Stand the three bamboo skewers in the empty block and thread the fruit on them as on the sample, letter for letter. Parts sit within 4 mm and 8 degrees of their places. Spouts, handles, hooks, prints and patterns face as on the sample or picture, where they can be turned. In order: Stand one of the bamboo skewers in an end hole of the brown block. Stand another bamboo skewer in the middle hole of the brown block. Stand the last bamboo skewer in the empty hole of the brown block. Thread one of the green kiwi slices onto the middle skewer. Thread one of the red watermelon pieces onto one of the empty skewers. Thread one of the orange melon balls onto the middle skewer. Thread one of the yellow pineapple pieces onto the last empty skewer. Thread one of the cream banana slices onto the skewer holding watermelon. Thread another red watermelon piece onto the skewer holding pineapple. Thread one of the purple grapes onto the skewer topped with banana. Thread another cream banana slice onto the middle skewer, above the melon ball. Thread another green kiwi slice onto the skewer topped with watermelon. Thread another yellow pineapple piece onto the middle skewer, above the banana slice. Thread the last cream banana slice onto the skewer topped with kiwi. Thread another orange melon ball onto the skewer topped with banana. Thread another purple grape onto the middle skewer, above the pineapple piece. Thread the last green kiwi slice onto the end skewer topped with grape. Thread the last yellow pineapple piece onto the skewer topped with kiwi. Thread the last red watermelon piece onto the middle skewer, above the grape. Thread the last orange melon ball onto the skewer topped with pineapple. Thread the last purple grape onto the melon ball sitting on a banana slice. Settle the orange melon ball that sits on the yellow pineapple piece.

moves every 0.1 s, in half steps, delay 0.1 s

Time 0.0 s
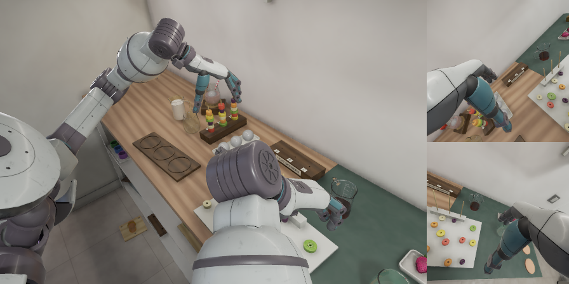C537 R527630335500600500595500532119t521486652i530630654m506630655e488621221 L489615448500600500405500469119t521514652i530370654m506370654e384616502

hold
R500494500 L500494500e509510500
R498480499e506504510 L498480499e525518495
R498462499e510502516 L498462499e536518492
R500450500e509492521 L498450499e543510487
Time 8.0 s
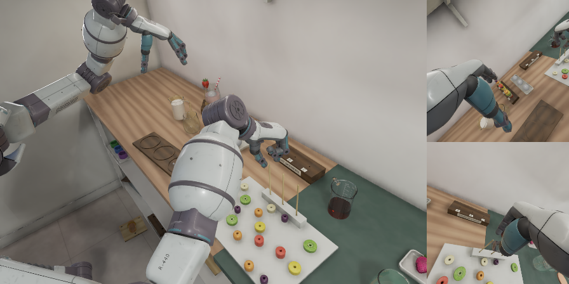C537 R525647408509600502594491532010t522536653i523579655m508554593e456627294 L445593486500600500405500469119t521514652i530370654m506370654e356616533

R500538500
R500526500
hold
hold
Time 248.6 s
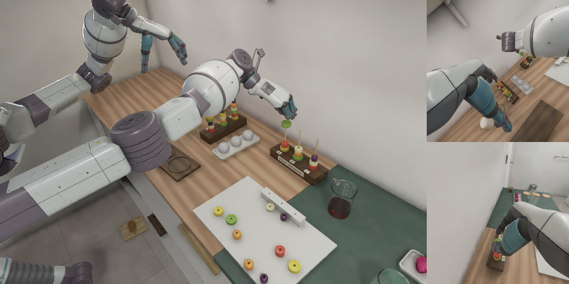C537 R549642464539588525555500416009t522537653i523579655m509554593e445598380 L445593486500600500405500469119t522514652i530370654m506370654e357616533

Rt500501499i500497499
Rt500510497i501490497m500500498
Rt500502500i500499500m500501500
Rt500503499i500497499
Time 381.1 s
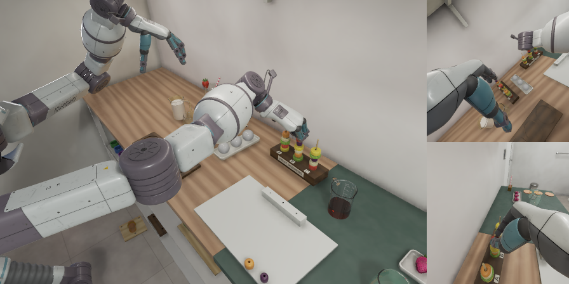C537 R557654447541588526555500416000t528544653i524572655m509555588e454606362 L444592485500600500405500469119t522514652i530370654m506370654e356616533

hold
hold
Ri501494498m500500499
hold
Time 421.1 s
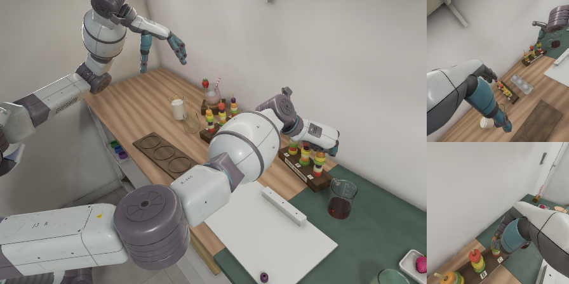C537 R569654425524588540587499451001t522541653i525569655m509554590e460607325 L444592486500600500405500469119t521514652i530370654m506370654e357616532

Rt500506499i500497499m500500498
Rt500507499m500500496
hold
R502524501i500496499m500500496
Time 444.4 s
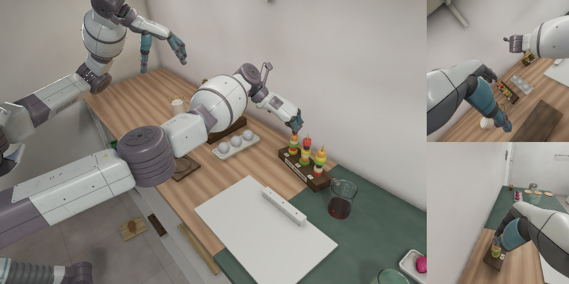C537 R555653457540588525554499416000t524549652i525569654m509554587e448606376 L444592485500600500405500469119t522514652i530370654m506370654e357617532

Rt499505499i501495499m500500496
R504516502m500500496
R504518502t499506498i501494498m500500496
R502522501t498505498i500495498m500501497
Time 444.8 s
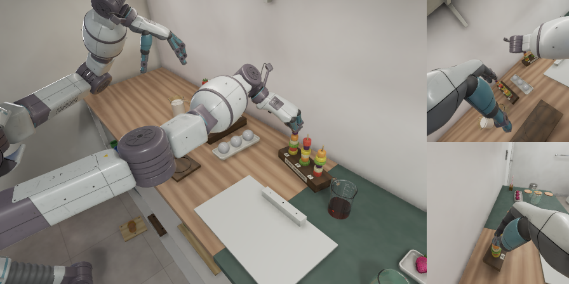C537 R555653457540588525554499416000t524549653i525569655m509554582e448606376 L444592486500600500405500469119t521514652i530370654m506370654e357616532

R502524501t498503499i500497499
R504526502t498502499i500498499m500501500
R504526502t499504499i501496499
Rm500501500
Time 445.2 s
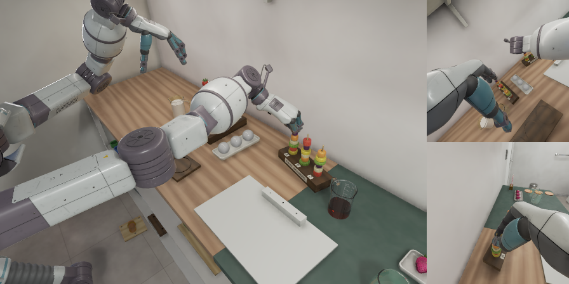C537 R555654457540588525554499416000t524548652i525569654m509555580e448607376 L444592485500600500405500469119t522514652i530370654m506370654e357616532

Rt498508498i501493498
Rt498509497i501491497m500501499
R504524502i501492497
Rt498506498i501494498m500500499
R502526501
R499526502t498507498
R499528502i500493498
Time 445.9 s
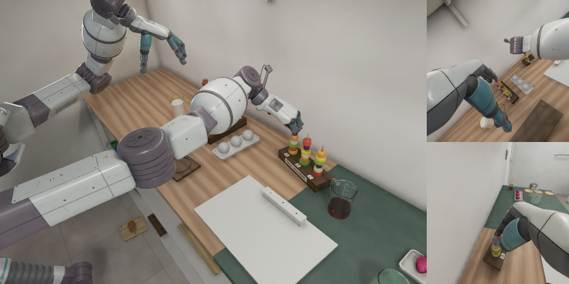C537 R555655457540588525554499416000t524549652i525569654m509556579e448607376 L444592485500600500405500469119t521514652i530370654m506370654e357616532

R501530503
hold
R504532502
R504532502
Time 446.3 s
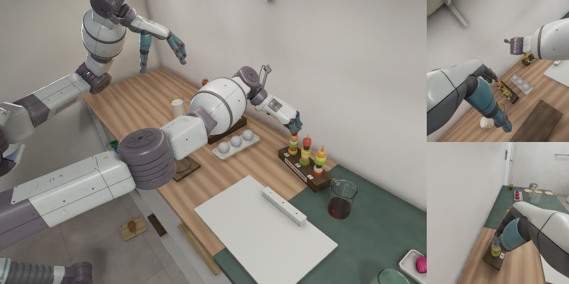C537 R554654457541588525554499416000t524549653i525569654m509556579e449607375 L444592485500600500405500469119t522514652i530370654m506370654e357616532

Rt498506498i501495498
R503530504t498504499i500496499
R503520504t499501500i500499500
R502508501t500499500i499500500
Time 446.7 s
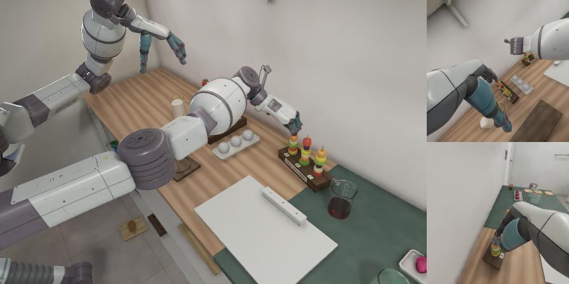C537 R554655457540588525554499416000t525549653i525569654m509556579e449607375 L444592485500600500405500469119t522514652i530370654m506370654e357617532

R502500501i500501500
R502492501t500499500
R499474502t500499500i500502500
R495454502t500497500i500503500
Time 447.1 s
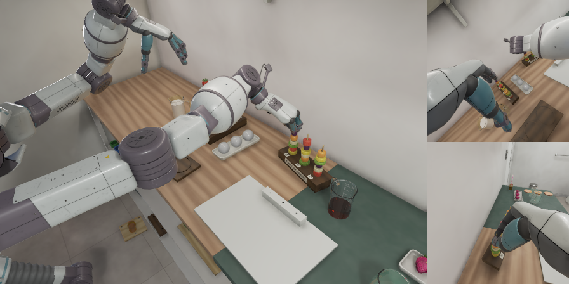C537 R554653457539589525554500416000t525547653i525570654m509556579e449605375 L445593486500600500405500469119t521514652i530370654m506370654e357616532

R477430506t499492500i499508500m500499503
R454420510t498488500i498511500m500497505
R431422516t498487500i498513500m500499509
R417440520t498488500i498511500m500501506
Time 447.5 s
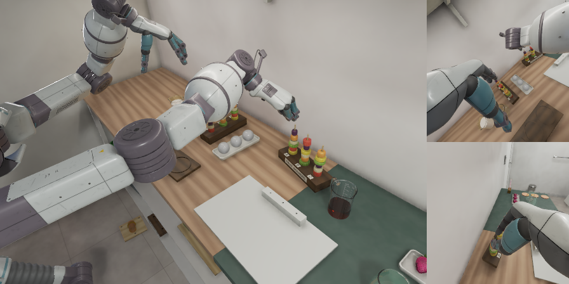C537 R548639459540588525554499416008t523538653i523579654m509554583e449599372 L445592486500600500405500469119t521514652i530370654m506370654e357616532

R428460516m500500504
R450474514m499500503
R476488508m499500503
Rm500500503
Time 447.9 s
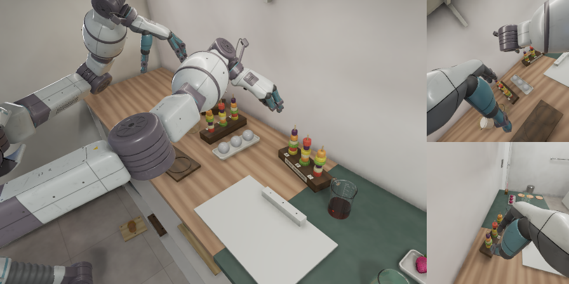C537 R535631462540588525554499416022t522529653i522588654m509554589e450593368 L444592486500600500405500469119t522514652i530370654m506370654e357616532

Rm500500503
hold
R502502496t500501500
R512506486500494500500t499505500i500496500
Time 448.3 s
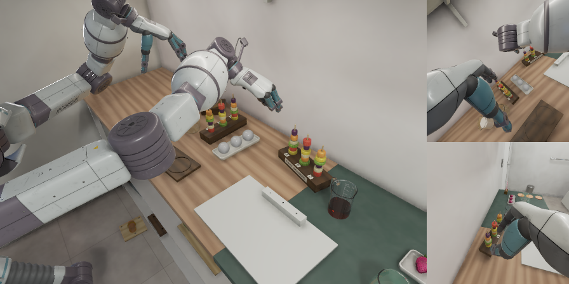C537 R535631462539589525554500416022t522528653i522588654m509554592e450592368 L445593486500600500405500469119t522514652i530370654m506370654e357616532

R527512469500488500500t500508500i501493500
R551520446500482500500t500510500i501490500
R566526431500476500500t500501500i500499500
R573528421502472501500t500509498i501491498m500500498
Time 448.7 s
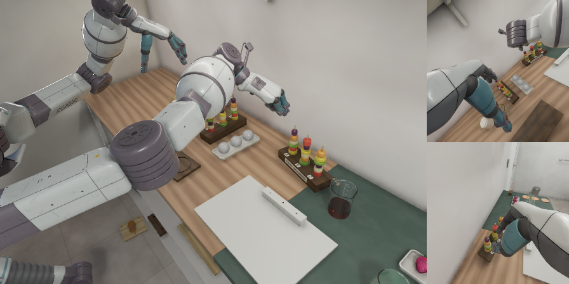C537 R541634455537589528562499421010t522536653i523581654m509554592e453593360 L444593486500600500405500469119t521514652i530370654m506370654e357616532

R574528419502470501500t500499500i500499500m500500501
R574526419502470501500t500502501i500498501
R573528421501470498500t500500501i500500501
R572528423501472498500t500501500i500499500
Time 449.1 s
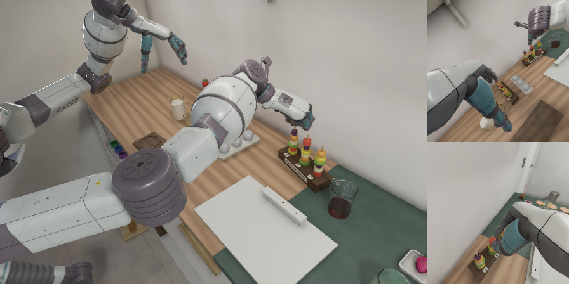C537 R556640439529589535577500436008t522538653i523579655m509554593e458597341 L445593486500600500405500469119t521514652i530370654m506370654e357616532

R570526426501474498500t501512497i502488497m500500497
R556518441503478499500t500501500i500499500m500501500
R537516460503486499500t500503500i500498500
R516522482501492498500t500508498i501493498m500500498
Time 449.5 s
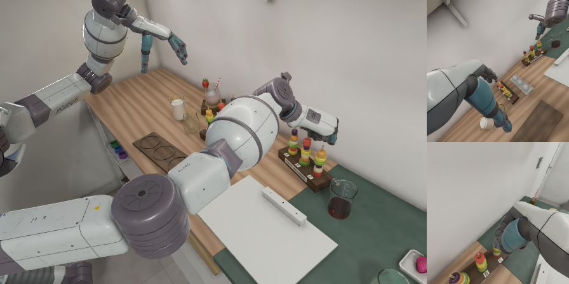C537 R568645426523589540586500450000t522544652i524573654m509554592e460602328 L445593485500600500405500469119t522514652i530370654m506370654e357616532

R505532494t500497501i500502501m500500501
R499536502500500500500
R502532501t499492502i499507502m500500502
R502518501
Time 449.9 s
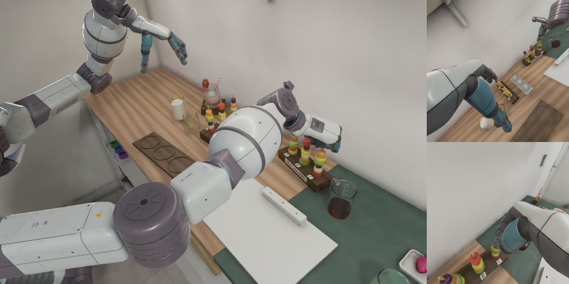C537 R570651425523589540587500451002t522542653i524575655m509554593e460605325 L445593486500600500405500469119t522514652i530370654m506370654e357616532

R500506500
hold
hold
R499502502t500503500i500498500
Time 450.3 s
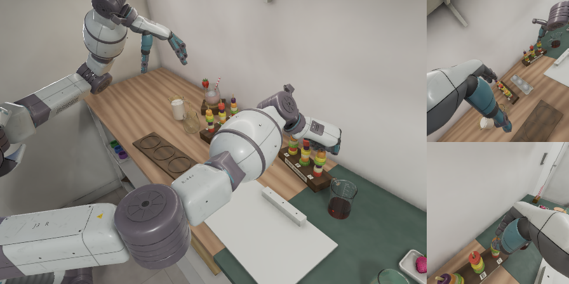C537 R570652424523589540587500451005t521540653i524576655m509554593e460606326 L445593486500600500405500469119t521514652i530370654m506370654e357616532

R497502501t500505500i500495500
Rt500505500
R500500500t501507498i501494498m500500499
R499504502t500501500i500499500m499500500
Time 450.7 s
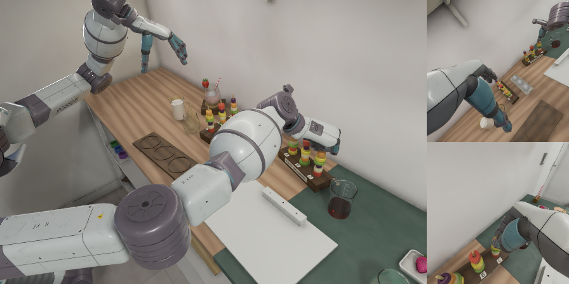C537 R569653425523589540587500451000t521544653i524572655m509554593e460606325 L445593486500600500405500469119t521514652i530370654m506370654e357616532

R497508501t501505499i501495499m500500499
R497512501t501511497i502489497m500500496
R497512501t502519493i504481492
R497514501t501513495i502487495m500500496
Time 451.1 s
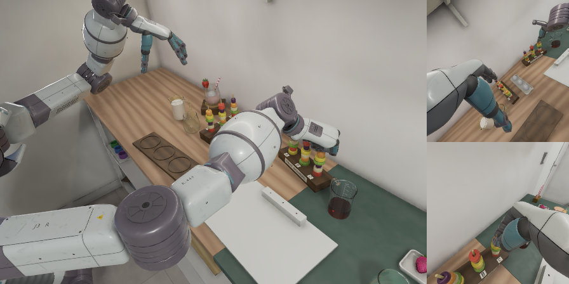C537 R569654425523589540587500451000t522548653i525569654m508554590e460606325 L445593486500600500405500469119t521514652i530370654m506370654e357616532

R497518501t500505498i500494498m500500496
Rt499499500i498500500m500500496
Rt500501500i500499500m500500496
Ri500497499m500500496
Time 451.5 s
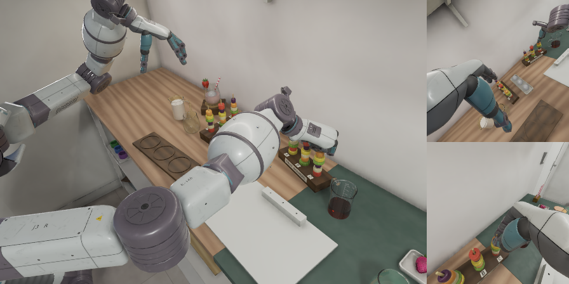C537 R568654425523588541587499451000t522548652i524570655m508555585e460607325 L444592486500600500405500469119t521514652i530370654m506370654e357616532

Rt499502500
hold
R502518501t499501499i500498499
R502522501m500500501
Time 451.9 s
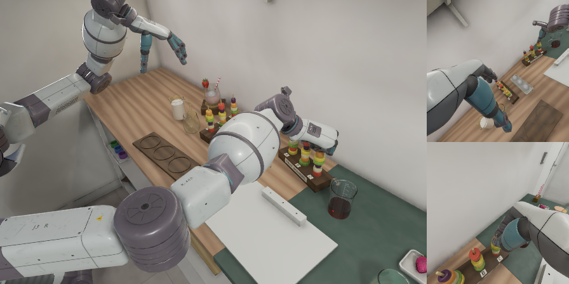C537 R568654425523588541587500451000t523548653i524570655m508555582e460607325 L444592486500600500405500469119t521514652i530370654m506370654e357616532

R499526502t499500500i500499500m500500502
R499528502t499503500i501496499
R502528501t499508498i501491497
Rt500510497i502487496m500501498
